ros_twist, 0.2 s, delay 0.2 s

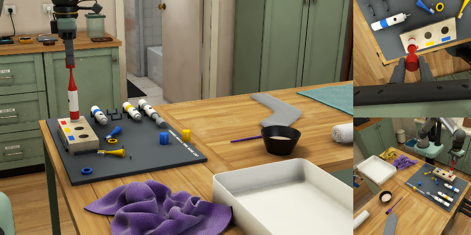R 352 537 237, 0 0 -100, -21 -98 0, 25. Base. Camera 142 -773 524, 36 87 -34, 92 -38 0

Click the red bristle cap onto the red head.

twist: {linear: {x: 0.004, y: -0.003, z: -0.040}, angular: {x: 0.00, y: 0.00, z: 0.00}}
gripper: {position: 0.000}
cmd_vel: {linear: {x: 0.000, y: 0.000}, angular: {z: 0.00}}
